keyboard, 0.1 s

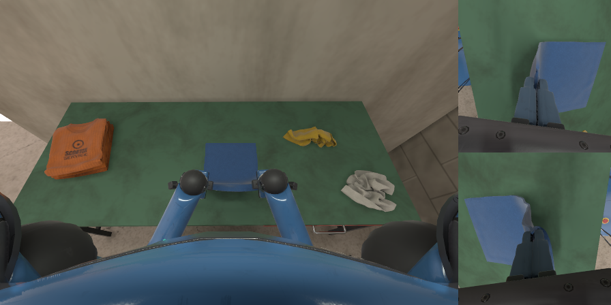R 127 718 260, -1 95 30, 8 30 -95, 3. L -104 718 258, -1 95 31, 13 -30 94, 6. Base. Head 0 60. Camera 1749, 0 87 50, 100 0 0

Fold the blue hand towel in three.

R> d1 f9 s8 k1 x3 L> f9 s8 k1
